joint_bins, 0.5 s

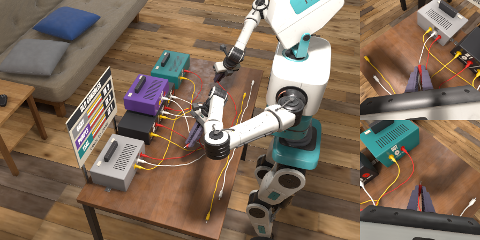R joints 98 49 -119 129 -126 84 -42, 424 -268 90, 37 -30 -88, -76 -65 -10, 11. L joints 87 50 -98 131 -121 99 -45, 419 257 135, 35 32 -88, 80 -59 10, 11. Torso joints 388. Base. Camera 115 1309 1343, 23 -68 -70, -95 -31 -1

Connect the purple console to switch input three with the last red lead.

131 114 137 112 127 100 86 0 141 83 137 104 132 106 89 0 128 128 128 128
